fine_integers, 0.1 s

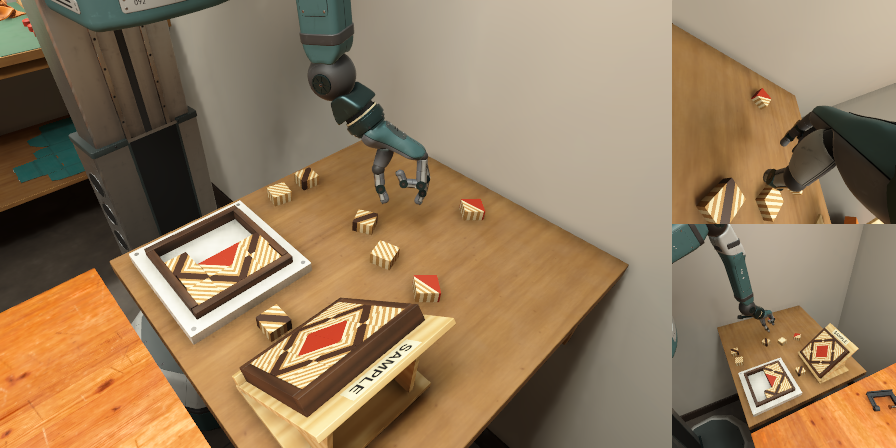R 569 155 80, 22 -18 -96, 81 58 8, 27, tips 15 17 124, 15 76 126, 7 44 74. Base. Camera 913 -381 575, -51 54 -67, 73 68 0
56908,15547,7967,13211,25324,-890,2735,1518,1750,12409,1517,7595,12575,664,4374,7385,0,0,0

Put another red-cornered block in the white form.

59918,21139,7444,12393,26020,-961,2713,1538,1773,12415,1520,7606,12574,666,4378,7309,4,0,-3
